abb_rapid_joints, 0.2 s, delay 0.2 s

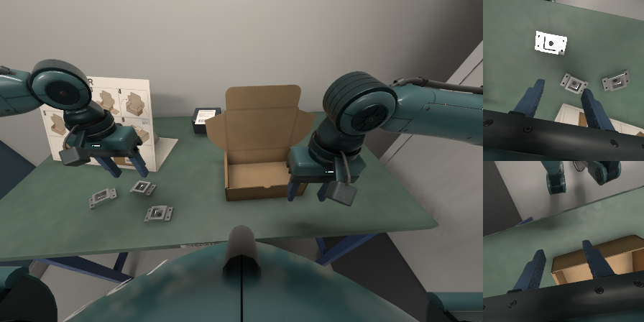R joints 94 46 -81 134 101 -96 89, 303 -141 142, 0 0 -100, 0 100 0, 58. L joints 124 66 -118 123 103 -86 54, 370 278 140, 1 0 -100, -1 100 0, 58. Torso joints 336. Base. Head 0 46. Camera 110 0 445, 70 0 -72, 0 -100 0
T_ROB_R: MoveAbsJ [94.4,46.3,-80.8,134.5,100.8,-96.4,89.1], vmax, fine, tool0;
T_ROB_R: g_MoveTo 57.7;
T_ROB_L: MoveAbsJ [124.0,66.1,-117.5,122.8,102.8,-86.2,53.6], vmax, fine, tool0;
T_ROB_L: g_MoveTo 58.0;
Set_torso [335.9];
Set_base [0.0,0.0,0.0];
Set_head [0.1,45.7];

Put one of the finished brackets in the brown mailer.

T_ROB_R: MoveAbsJ [94.3,46.3,-80.8,134.4,100.7,-96.4,89.0], vmax, fine, tool0;
T_ROB_L: MoveAbsJ [123.8,65.9,-117.5,122.3,103.3,-86.4,53.3], vmax, fine, tool0;
Set_base [12.9,-55.0,8.9];
